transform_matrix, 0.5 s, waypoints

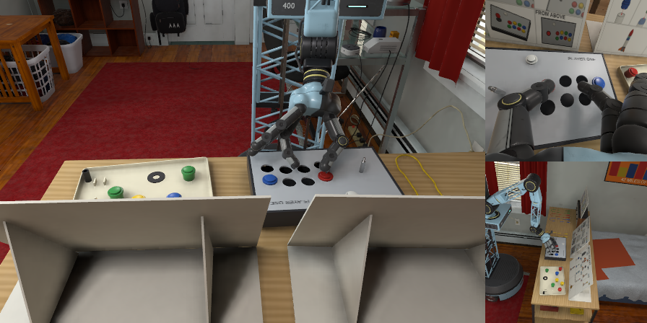R 690 -29 84, 76 -9 -64, -1 -99 13, 43, tips 0 -34 175, 30 122 159, 0 32 178, -30 125 157. Camera 1319 -153 537, -81 -3 -59, -4 100 0
matrix: 0.644 -0.012 0.765 0.690 0.090 -0.992 -0.091 -0.029 0.760 0.127 -0.638 0.084; gripper: 0.043; thumb: 0.000 -0.034 0.175; index: 0.030 0.122 0.159; middle: 0.000 0.032 0.178; ring: -0.030 0.125 0.157

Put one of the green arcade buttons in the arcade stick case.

matrix: 0.662 -0.122 0.740 0.681 0.015 -0.984 -0.176 -0.097 0.750 0.128 -0.649 0.125; thumb: 0.000 -0.035 0.176; index: 0.030 0.125 0.157
